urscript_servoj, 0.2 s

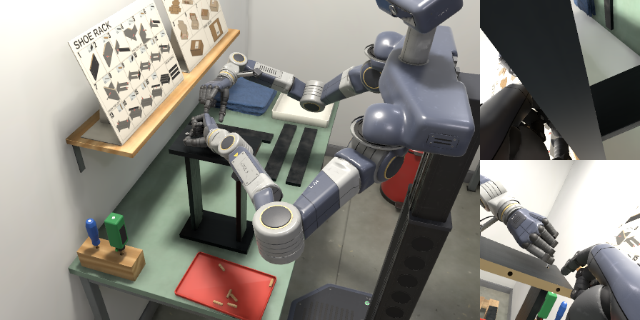R joints 29 55 -40 63 111 -79 -59, 565 -56 384, -5 71 -71, 24 70 68, 55, tips 15 -1 124, 15 94 125, 6 44 74, -10 41 66, -21 39 60. L joints 55 82 -97 106 27 -16 -22, 596 96 396, 95 -2 -31, 2 100 -3, 0, tips 18 -36 106, 19 -54 108, 6 -45 63, -11 -43 56, -22 -42 51. Torso joints 710. Base. Camera 153 1005 1093, 23 -75 -62, -96 -30 0
servoj([0.4991, 0.9638, -0.7025, 1.0988, 1.9304, -1.3786, -1.0228]) # right
rq_move(109) # right
set_thumb([0.015, -0.001, 0.124]) # right
set_index([0.015, 0.094, 0.125]) # right
set_middle([0.006, 0.044, 0.074]) # right
set_ring([-0.010, 0.041, 0.066]) # right
set_little([-0.021, 0.039, 0.060]) # right
servoj([0.9514, 1.4333, -1.6900, 1.8535, 0.4665, -0.2721, -0.3808]) # left
rq_move(255) # left
set_thumb([0.018, -0.036, 0.106]) # left
set_index([0.019, -0.054, 0.108]) # left
set_middle([0.006, -0.045, 0.063]) # left
set_ring([-0.011, -0.043, 0.056]) # left
set_little([-0.022, -0.042, 0.051]) # left
set_torso([0.710])
set_base([0.000, 0.000, 0.0000])

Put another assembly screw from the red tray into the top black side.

servoj([0.4996, 0.9635, -0.7027, 1.1003, 1.9301, -1.3784, -1.0223]) # right
set_index([0.015, 0.095, 0.125]) # right
set_ring([-0.010, 0.041, 0.067]) # right
servoj([0.9521, 1.4322, -1.6891, 1.8541, 0.4652, -0.2724, -0.3812]) # left
rq_move(239) # left
set_thumb([0.018, -0.030, 0.106]) # left
set_index([0.018, -0.061, 0.108]) # left
set_middle([0.006, -0.045, 0.064]) # left
set_ring([-0.011, -0.043, 0.057]) # left
set_little([-0.022, -0.042, 0.052]) # left
set_base([0.000, 0.000, -0.0002])
